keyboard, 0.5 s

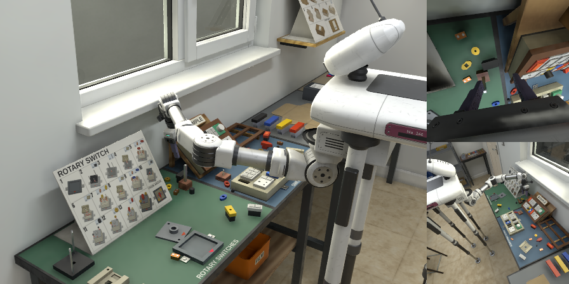R -107 825 1696, 20 97 13, 48 -21 85, 63. Base. Camera 971, 1 42 91, 100 -3 0

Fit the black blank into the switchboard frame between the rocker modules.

> a2 f16 e1
